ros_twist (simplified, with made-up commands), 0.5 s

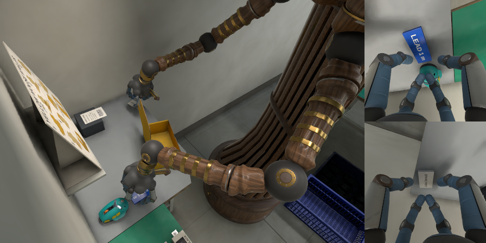R 765 -221 870, 32 -30 -90, 95 8 31, 45, tips 0 -52 179, 52 0 179, 0 13 179, -13 0 179. L 787 358 866, 33 7 -94, -79 56 -24, 48, tips 0 55 179, 54 0 179, 0 -13 179, -13 0 180. Base. Camera 700 798 1808, -14 -65 -75, -99 14 6

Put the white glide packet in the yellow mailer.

right_twist: {linear: {x: 0.035, y: -0.033, z: -0.031}, angular: {x: 0.00, y: 0.00, z: 0.01}}
right_gripper: {position: 0.045}
right_thumb: {thumb_x: 0.000, thumb_y: 0.000, thumb_z: 0.000}
right_index: {index_x: 0.000, index_y: 0.000, index_z: 0.000}
right_middle: {middle_x: 0.000, middle_y: 0.000, middle_z: 0.000}
right_ring: {ring_x: 0.000, ring_y: 0.000, ring_z: 0.000}
left_twist: {linear: {x: -0.005, y: -0.021, z: -0.031}, angular: {x: 0.00, y: 0.00, z: -0.02}}
left_gripper: {position: 0.048}
left_thumb: {thumb_x: 0.000, thumb_y: 0.000, thumb_z: 0.000}
left_index: {index_x: 0.000, index_y: 0.000, index_z: 0.000}
left_middle: {middle_x: 0.000, middle_y: 0.000, middle_z: 0.000}
left_ring: {ring_x: 0.000, ring_y: 0.000, ring_z: 0.000}
cmd_vel: {linear: {x: 0.000, y: 0.000}, angular: {z: 0.000}}
